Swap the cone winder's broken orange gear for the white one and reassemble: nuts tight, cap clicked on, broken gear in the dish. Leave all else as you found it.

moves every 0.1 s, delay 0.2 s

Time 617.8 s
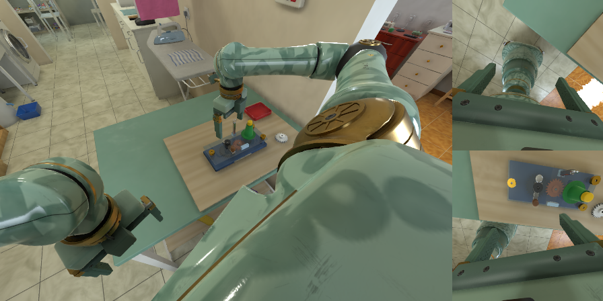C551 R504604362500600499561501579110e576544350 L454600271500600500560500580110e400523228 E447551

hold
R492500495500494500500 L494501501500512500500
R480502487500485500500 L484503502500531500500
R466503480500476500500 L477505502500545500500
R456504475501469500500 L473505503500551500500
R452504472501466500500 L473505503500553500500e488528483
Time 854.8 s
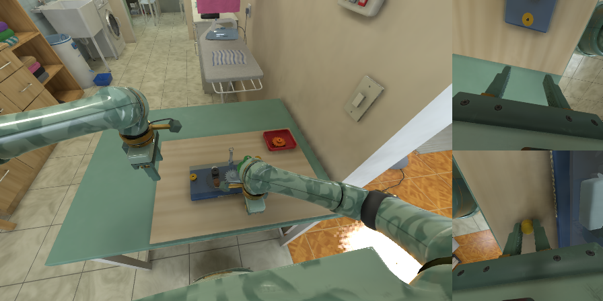C551 R521650308500600500485500599020e590599287 L451607320500600500516500401060e390550281 E490551

R500470501
R500457504
R500450508
R500448515
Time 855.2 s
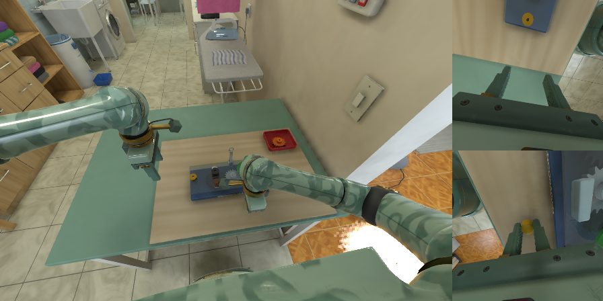C551 R521642308500600500485500599020e591594292 L451607320500600500516500401060e390550281 E490551

R499450522e496466531
R499454531e494468527
R498459537e492470524
R498467542e490475519
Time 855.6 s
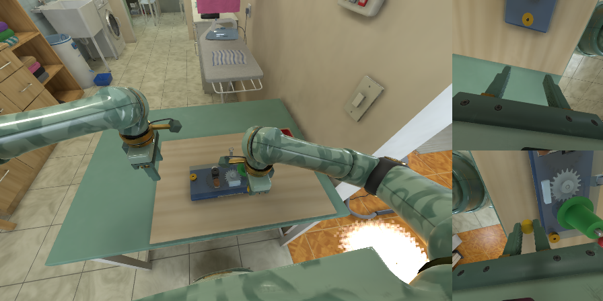C551 R520621316500600500485500599020e590580305 L451607320500600500516500401060e390550281 E490551

R498476542
R498492532
R499507519
R500510508
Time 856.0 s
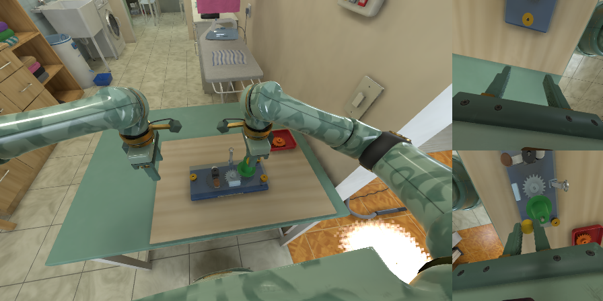C551 R520609333500600499485501599020e586573311 L451608320500600500516500401060e390550281 E490551

hold
hold
hold
hold
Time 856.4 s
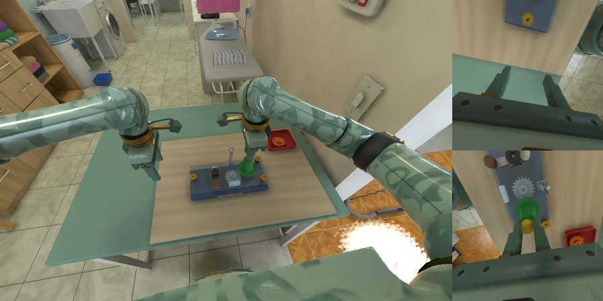C551 R519612336500600500485500599020e585575310 L451607320500600500516500401060e390550281 E490551

R500502499
R500504499
R500506499
R500506500
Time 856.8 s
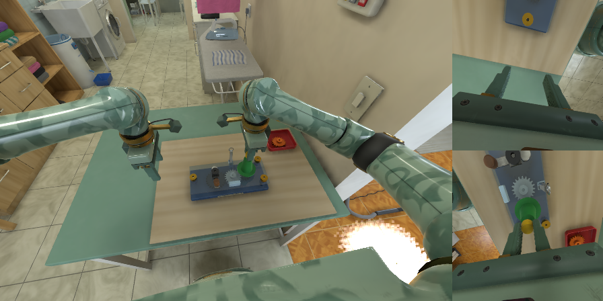C551 R519613336500600500485500599020e585575310 L451607320500600500516500401060e390550281 E490551

R500505500
R500505499
R500506499
R500506499
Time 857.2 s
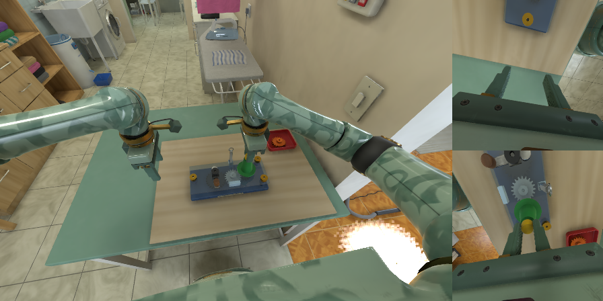C551 R519615336500600500485500599020e585577309 L451607320500600500516500401060e390550281 E490551

R500507499
R500509500
R500511499
R500512499e497512494
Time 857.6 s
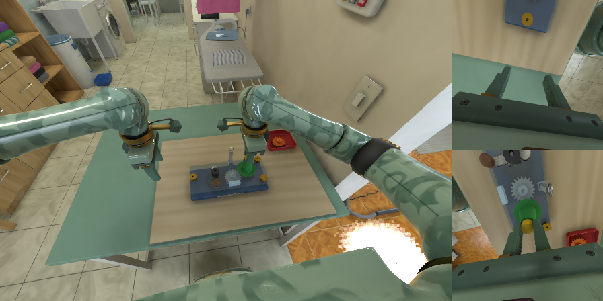C551 R519616336500600500485500599020e585578309 L451608320500600500516500401060e390550281 E490551

R500500501
R500500500
hold
hold
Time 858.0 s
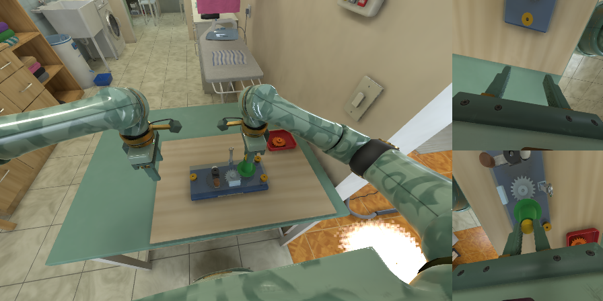C551 R519616336500600499485501599020e584578309 L451608320500600500516500401060e390550281 E490551

hold
hold
R500499499
hold
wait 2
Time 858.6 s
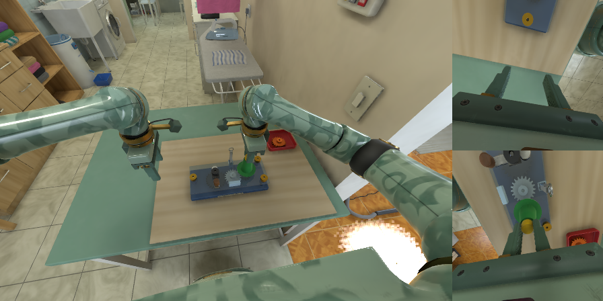C551 R519616336500600500485500599020e584578309 L451607320500600500516500401060e390550281 E490551

R500498499500500500539
hold
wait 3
R500499499
hold
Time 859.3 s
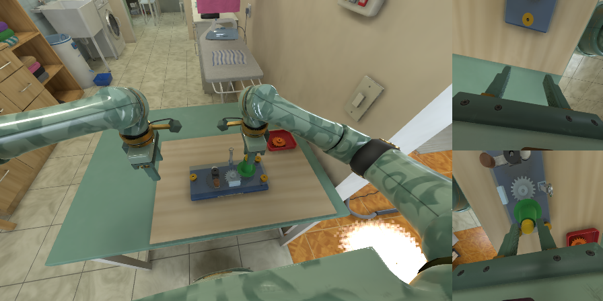C551 R519615336500600500485500599047e584578309 L451607320500600500516500401060e390550281 E490551

hold
R499492500
R496478499
R492464499
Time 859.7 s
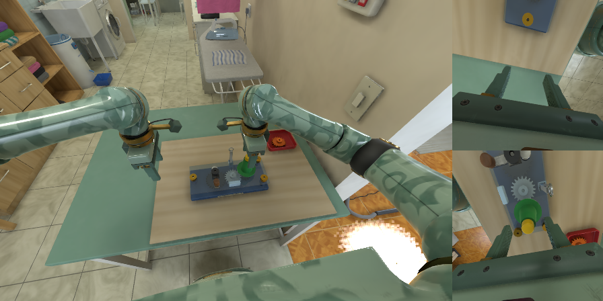C551 R519615336500600500485500599059e584578309 L451607320500600500516500401060e390550281 E490551

R486456499
R484457499
R486466499
R491478499
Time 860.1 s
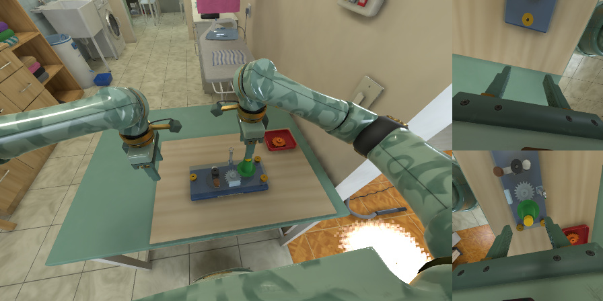C551 R514598336500600500485500599059e581563316 L451607320500600500516500401060e390550281 E490551

hold
hold
R500500500
hold
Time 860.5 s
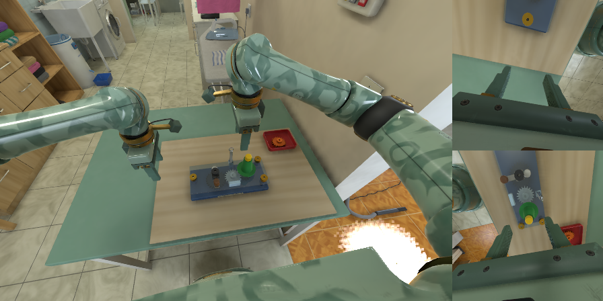C551 R512593336500600500485500599059e580558318 L451607320500600500516500401060e390550281 E490551

hold
hold
hold
hold
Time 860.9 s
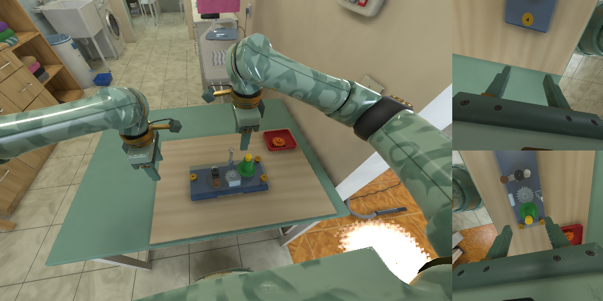C551 R512593336500600500485500599059e579558318 L451607320500600500516500401060e390550281 E490551

hold
hold
hold
hold
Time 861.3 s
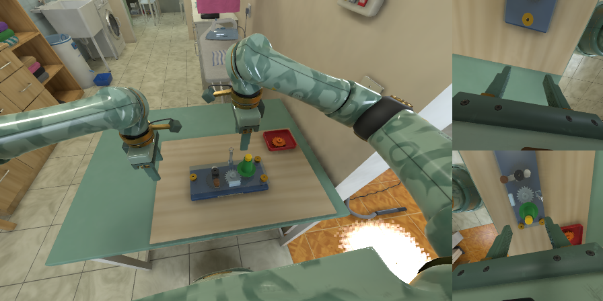C551 R512593336500600500485500599059e579558318 L451607320500600500516500401060e390550281 E490551

done
